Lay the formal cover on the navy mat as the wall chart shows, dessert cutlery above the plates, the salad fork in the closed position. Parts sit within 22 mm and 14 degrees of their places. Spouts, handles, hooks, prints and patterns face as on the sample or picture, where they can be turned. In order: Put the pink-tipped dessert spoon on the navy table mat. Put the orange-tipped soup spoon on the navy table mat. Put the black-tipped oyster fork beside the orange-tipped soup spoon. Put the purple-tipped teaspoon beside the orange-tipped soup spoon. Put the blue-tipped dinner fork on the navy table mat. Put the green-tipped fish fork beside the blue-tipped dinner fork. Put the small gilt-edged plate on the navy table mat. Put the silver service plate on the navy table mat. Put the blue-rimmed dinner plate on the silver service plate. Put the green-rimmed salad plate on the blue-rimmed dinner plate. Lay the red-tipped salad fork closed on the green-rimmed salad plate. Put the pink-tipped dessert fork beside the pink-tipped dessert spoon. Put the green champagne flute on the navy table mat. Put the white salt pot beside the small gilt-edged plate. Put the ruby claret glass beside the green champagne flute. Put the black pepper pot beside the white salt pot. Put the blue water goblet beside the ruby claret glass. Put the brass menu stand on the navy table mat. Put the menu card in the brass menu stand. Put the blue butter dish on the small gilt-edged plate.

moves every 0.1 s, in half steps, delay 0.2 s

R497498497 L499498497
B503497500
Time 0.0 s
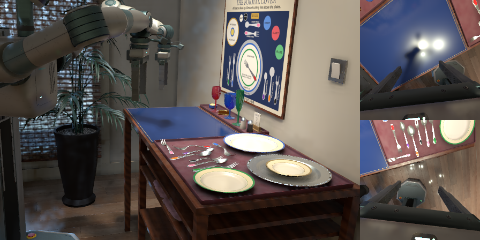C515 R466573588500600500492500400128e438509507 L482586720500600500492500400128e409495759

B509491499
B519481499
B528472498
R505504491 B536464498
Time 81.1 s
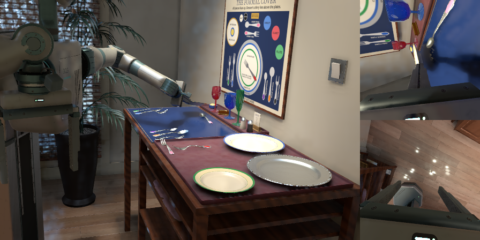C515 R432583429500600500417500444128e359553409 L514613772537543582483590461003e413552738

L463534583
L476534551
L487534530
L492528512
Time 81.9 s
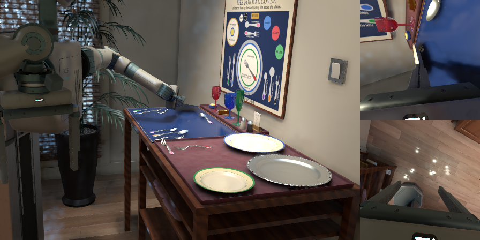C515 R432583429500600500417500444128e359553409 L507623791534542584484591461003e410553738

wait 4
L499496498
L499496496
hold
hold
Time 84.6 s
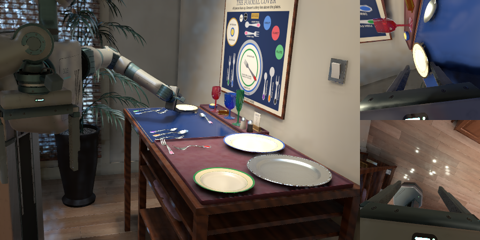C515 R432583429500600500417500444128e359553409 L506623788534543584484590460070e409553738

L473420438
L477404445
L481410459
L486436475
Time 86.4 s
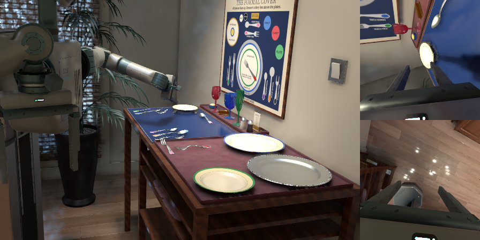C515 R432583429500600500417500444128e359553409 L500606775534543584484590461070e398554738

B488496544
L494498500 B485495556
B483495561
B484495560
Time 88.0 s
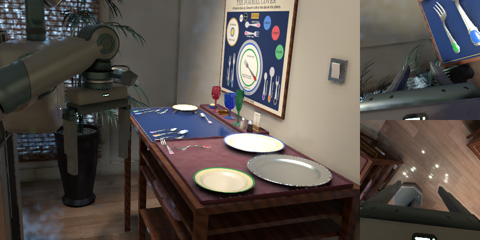C515 R459583446500600500436500423128e394553407 L430606798510543590495590458070e342554734

L537472450500502500500
L559472419500504500500
L584474390503510499500
L598482371503516499500
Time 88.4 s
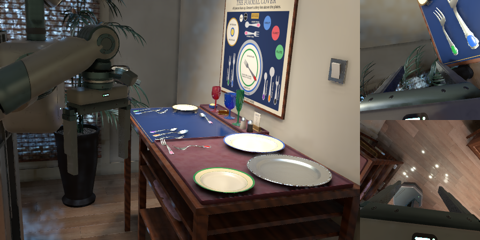C515 R459583446500600500436500424128e394553407 L435603791511543590495590458110e346553735

L609488361503522499500
L611492357503528499500
L613496356504534498500
L614498354506538499500
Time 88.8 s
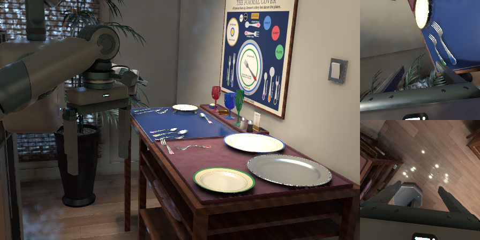C515 R459583446500600500436500423128e394553407 L452601770520541589491591460110e361551738

Re501500498 L616500354507542497500e612490502
L617500352507546497500
L617500349505548496500
L613500347505548496500
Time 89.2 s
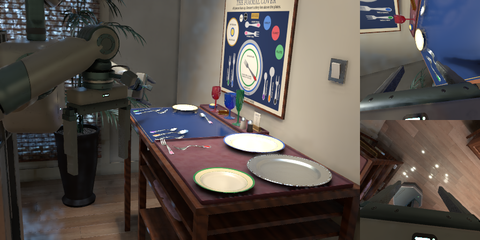C515 R459583446500600500436500423128e394553407 L470601747540538584484593466110e378550739

L610502345505548496500e617498484
L609502342505548496500e617498479
L608502341503550495500e615500471
L606502340503548495500e615500468
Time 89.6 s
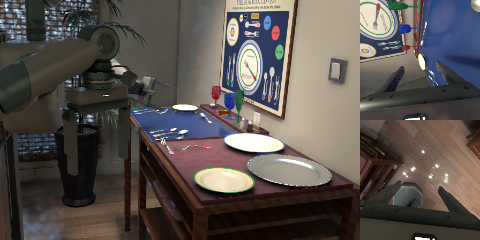C515 R459583446500600500436500423128e394553407 L488601723561534572478594474110e397549737

L603502338503548495500e613502463
L599502336503548495500e609508458
L596502333503550495500e604510452
L594502332502550494500e600504450
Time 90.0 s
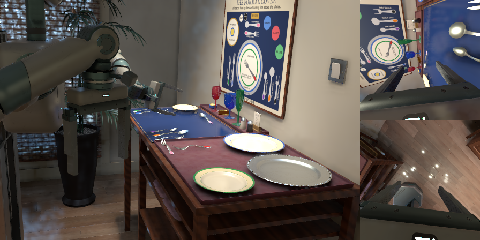C515 R459583446500600500436500423128e394553407 L505602697578531554474595482110e416550731

L590502332502550494500e596506445
L586502330502548494500e595504444
L585500329503548492500e591508439
Re503500499 L581500327502550494500e586506436
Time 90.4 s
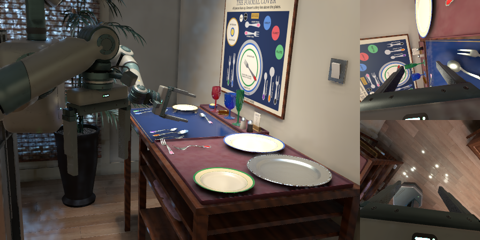C515 R459583446500600500436500423128e394553407 L521602671591528532474596491110e432551723

L580500326500550493500e582504434
L577502326500550493500e579504432
L575500325500548493500e577508428
L574502327500546493500e575510422
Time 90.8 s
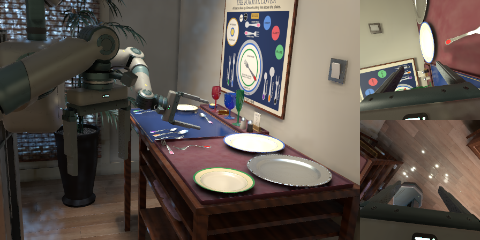C515 R459583446500600500436500423128e394553407 L534603643597524507476597498110e446552712

Re504502500 L573504328499542494500e576510418
L575504330499538494500e576510411
L575508332498532496500e577516397
L575510337498526496500e575518389
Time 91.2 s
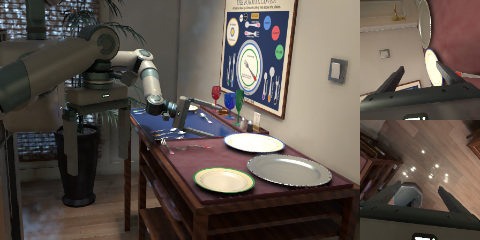C515 R459583446500600500436500424128e394553407 L546604615597521485479598503110e458553699

L573516347499520497500e570526381
L568520366499514497500e561526385
L556522400
L541522436
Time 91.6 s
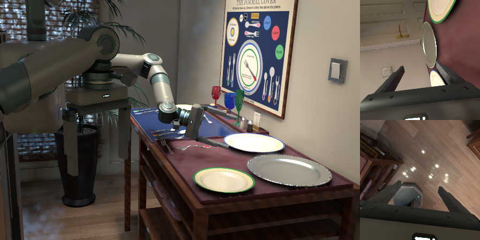C515 R459583446500600500436500424128e394553407 L558606590594519473482598505110e469557681

L524516470
hold
hold
hold
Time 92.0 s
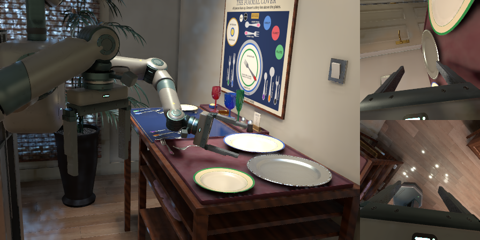C515 R459583446500600500436500423128e394553407 L564609582594519471482598505110e473560673

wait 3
L498498503
hold
L498496503
L498496503
hold
hold
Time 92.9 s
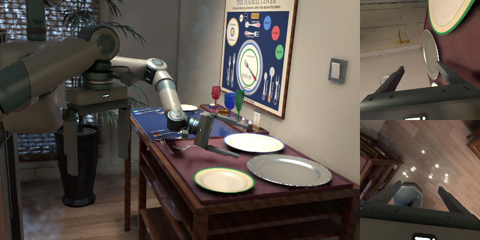C515 R459583446500600500436500424128e394553407 L564609582594519471482598505110e473560673

L499504502
L502510501
L508524503
L515534502
L524540499
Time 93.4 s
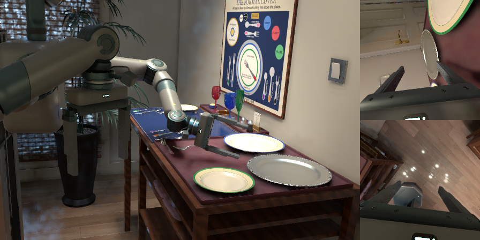C515 R459583446500600500436500423128e394553407 L564611582594519471482598505110e473561673

L535536494
L544526490e511516464
L551512487e514506459
L549504486e513502461
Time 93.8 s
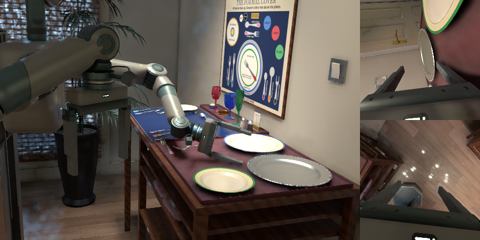C515 R459583446500600500436500423128e394553407 L570617581594519471482598505110e473566669

L542498489
L533498493
L522498495
L511498498
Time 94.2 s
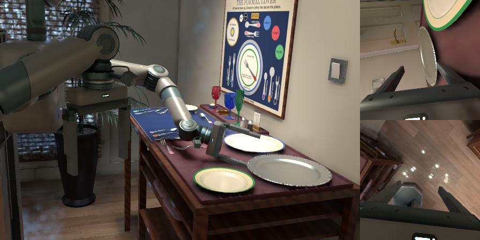C515 R459583446500600500436500423128e394553407 L576618579594519471482598505110e475566665

L508498498500500500500
hold
hold
hold
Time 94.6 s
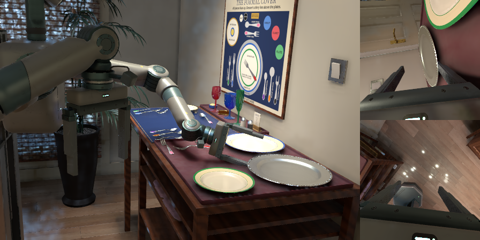C515 R459583446500600500436500423128e394553407 L579618579594520471481598506110e476566663

L500498500498500499460
L500498500498500499460
L500498500499500497460
L497496501501500498460
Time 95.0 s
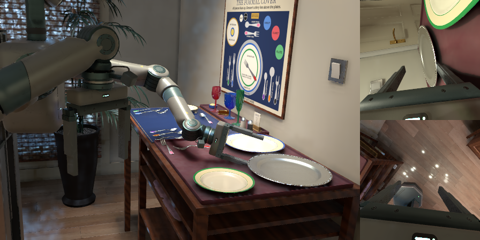C515 R459583446500600500436500424128e394553407 L579618579594520471481598505071e476566663

L496496502501500498460
L496496502500500500468
hold
L499492502
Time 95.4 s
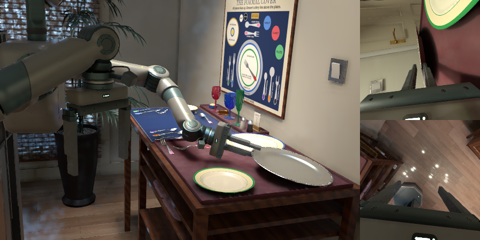C515 R459583446500600500436500424128e394553407 L579619579594520472481598506005e476566663

hold
hold
hold
hold
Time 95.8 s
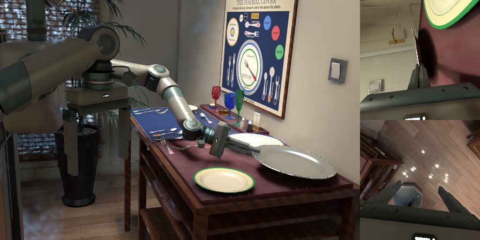C515 R459583446500600500436500423128e394553407 L579618579594521472480598506003e476566663

hold
hold
L497492501
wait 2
L497484501
L496474502
L491456511
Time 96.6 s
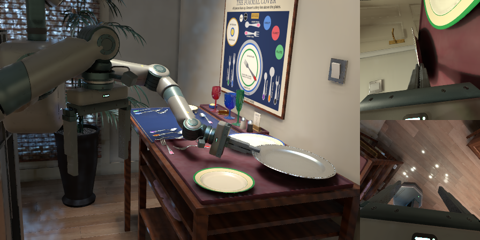C515 R459583446500600500436500423128e394553407 L579618579593521472480598506002e476565663

L483444523
L468438551499500494500e485460557
L452440579499498494500e474456583
Re504498500 L438452602499496494500
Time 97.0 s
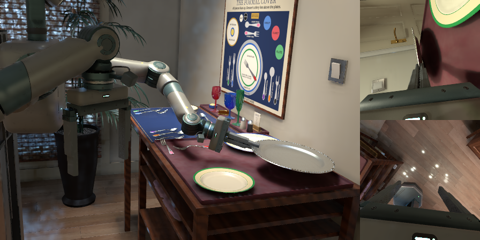C515 R459583446500600500436500424128e394553407 L577611581594521472480598506002e475560667

L429462616498494496500
L425474623499492497500
L423484626499490497500
L421490628498488499500e433494602
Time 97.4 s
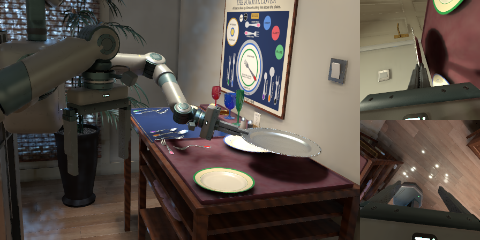C515 R459583446500600500436500423128e394553407 L567605598594521474480598505002e468553684

Re504502500 L422492631498488499500e430490600
L420494630498486499500
L420498630501486498500
L419498628501484498500e414504590
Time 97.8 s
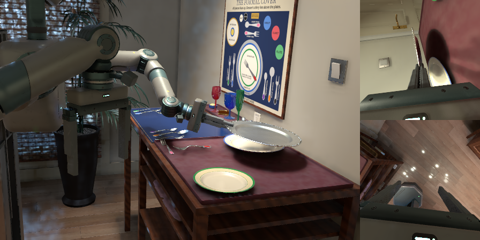C515 R459583446500600500436500423128e393552407 L556604616595522480478598504002e460552696

L416498629500486500500e408502586
L413498627498484499500e404498584
L411498626498484499500
L410500623499484497500
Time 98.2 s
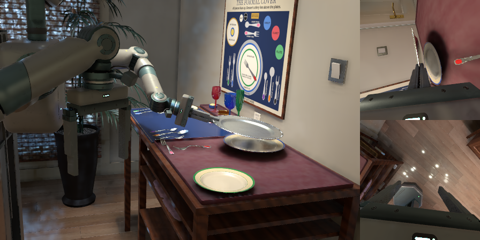C515 R459583446500600500436500423128e394553407 L542604638596524488476597503002e443550714

L410500623500486500500
L407500621500486500500e378502569
L405498620500484500500
L402498618501484498500e361514559
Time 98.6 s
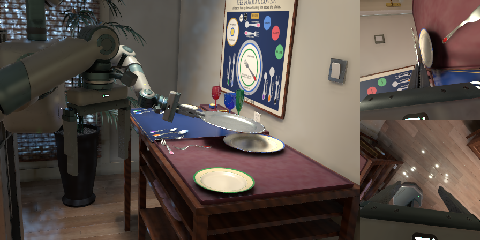C515 R459583446500600500436500423128e394553407 L528605658597525496475597501002e425550727

L401498615501484498500e354522552
L400498614501484498500
L396498612500484500500
L396498609498484499500
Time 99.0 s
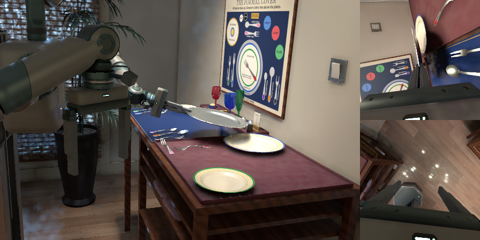C515 R459583446500600500436500423128e394553407 L515605674596527503473596499002e408551734

L394498608498484499500
L392498607501484498500
L392498604501484498500
L392500604501486498500
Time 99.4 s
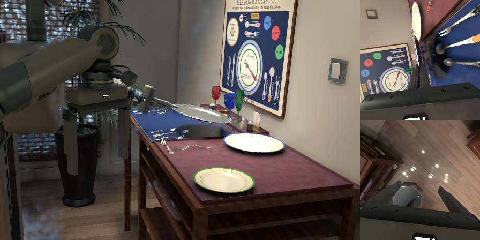C515 R459583446500600500436500424128e394553407 L496606693595529512472596496002e376553739

L392502604501486498500
L390508603501488498500e337500463
L391512601501488498500
L396522597502490497500
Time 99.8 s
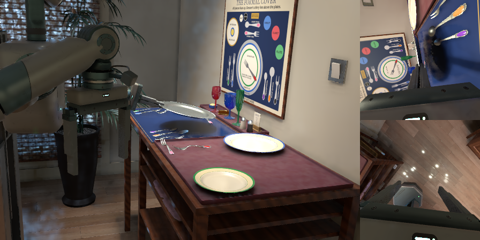C515 R459583446500600500436500424128e394553407 L479607710594529518471596494002e349552736

L403532590502490497500
L420540575e405516459
L440546554e435526468
L461544532e461528480
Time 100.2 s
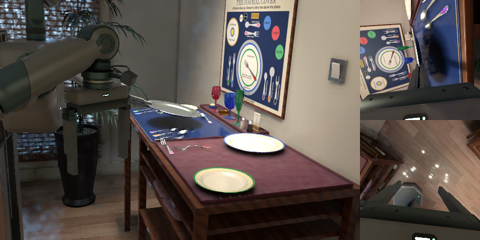C515 R459583446500600500436500424128e394553407 L464611724593529522472596493002e329553729

L480540516e482528491
L491530506e495522497
L497520501e500516500
L498510499e498514499
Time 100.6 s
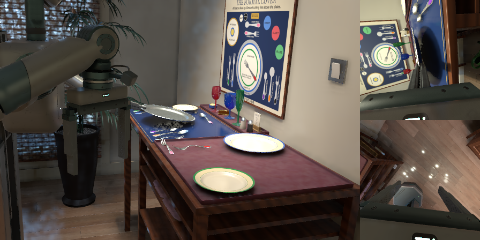C515 R459583446500600500436500424128e394553407 L459619729593529524471596493002e325557727

Le498510499
hold
hold
L498494499500500496500
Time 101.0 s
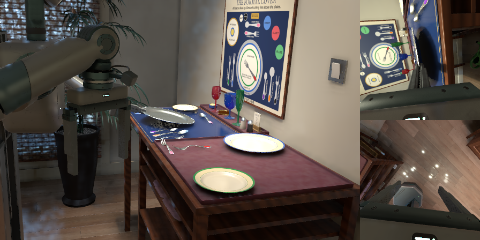C515 R459583446500600500436500423128e394553407 L459621729593530524471596493002e325557727

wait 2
L498494499500500500540
L498494499500500500540
L498496499500500500540
L500498500501500498540
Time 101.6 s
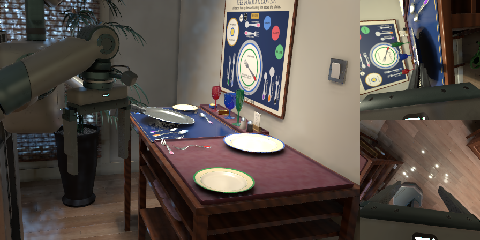C515 R459583446500600500436500423128e394553407 L459620729593530523471596493017e325557727

L499498502501500498534
hold
hold
L498498499
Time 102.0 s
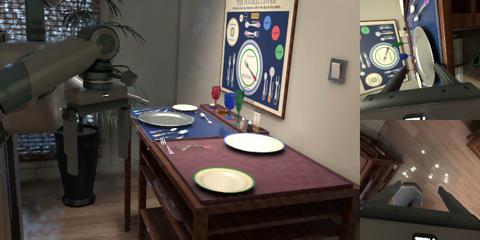C515 R459583446500600500436500423128e394553407 L459620729593529523471596493091e325557727

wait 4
L496498500
L486498496
L471498493e462504481
L448498486
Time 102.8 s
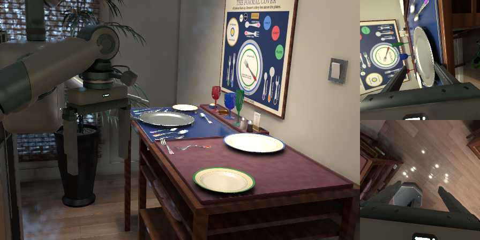C515 R459583446500600500436500423128e394553407 L459620728593529523472596493091e325557727

L429496481
L433482479
L456468477500502500500
L504456472
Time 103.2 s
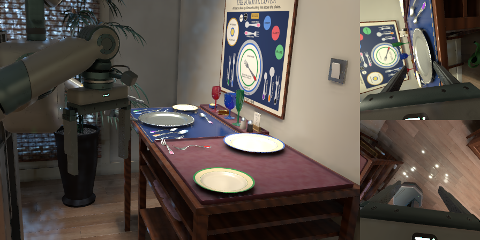C515 R459583446500600500436500423128e394553407 L451620727593529524472596493091e318558722

L550454466500504500500
L601458457500506500500
L633468451500508500500
L654478448500512500500
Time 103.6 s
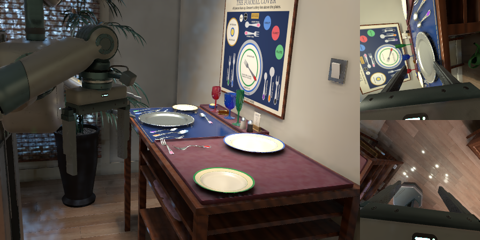C515 R459583446500600500436500424128e394553407 L454613721593529522471596494091e319553724

L660486445500514500500
L663488440498516499500
L660490434501516498500
L655490423501516498500
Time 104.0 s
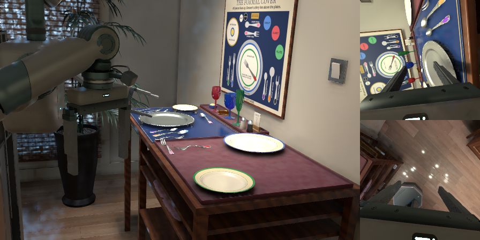C515 R459583446500600500436500423128e394553407 L479610713594529515471596495091e347552736

L650490413501516498500e683498517
L641490400500516500500e684496501
L635488391500516500500e682490490
L625488381500516500500e678490477
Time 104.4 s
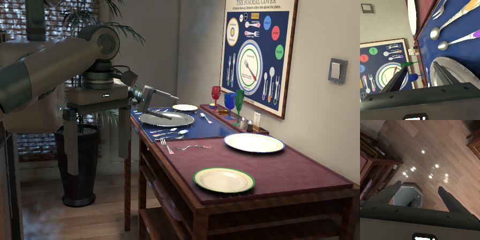C515 R459583446500600500436500423128e394553407 L504609700596529506471596498091e377552739

L616490370500518500500e670492468
L607490362500518500500e662498458
L598490356500518500500e659496447
L593494353498516499500e656500437
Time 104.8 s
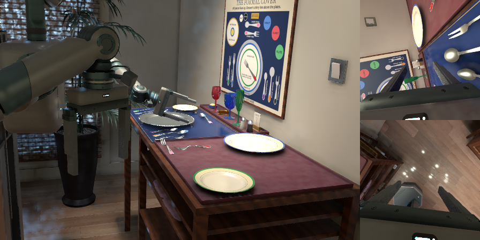C515 R459583446500600500436500423128e394553407 L524608680596529497471596501091e404551735

L592500355498512499500e655502428
L588508364500510500500e640510425
L582514382e624516424
L565520416501504498500e594516437
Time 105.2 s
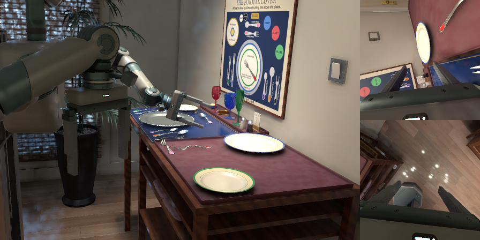C515 R459583446500600500436500423128e394553407 L537608660595529491471596502091e422551728

L545522448e561520456
L525516476e532514475
Le514506490
hold
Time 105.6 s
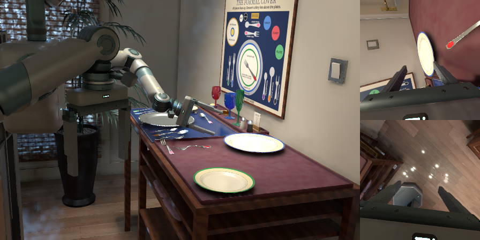C515 R459583446500600500436500423128e394553407 L548611646595528489472596504091e440554716

hold
hold
hold
hold
hold
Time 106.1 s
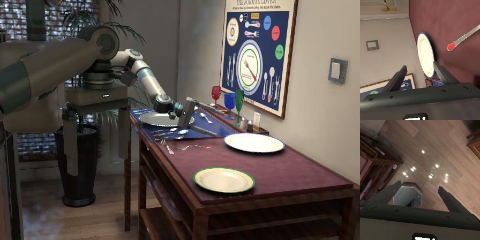C515 R459583446500600500436500424128e394553407 L549612646595528488472596504091e441554716

L497500501
hold
L497502501
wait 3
L499502502
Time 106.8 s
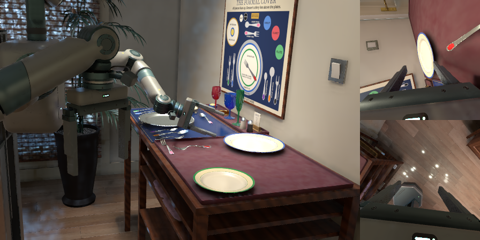C515 R459583446500600500436500423128e394553407 L549612646595528489472596504091e441555716

L502510501
L508524503
L515534502
L528538501
L539534499
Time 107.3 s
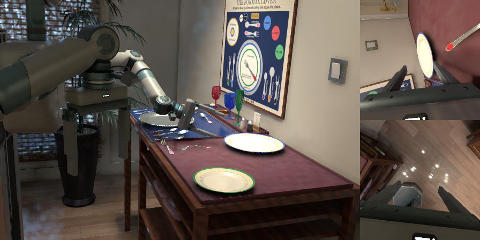C515 R459583446500600500436500423128e394553407 L549614646595528488472596504091e441556716

L550522496e534512469
L555512495
L553502495
L545498496
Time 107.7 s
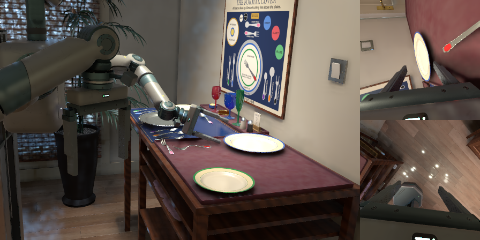C515 R459583446500600500436500424128e394553407 L556620645595528488472596504091e446560711

L534496498
L522498499
L512498500
hold
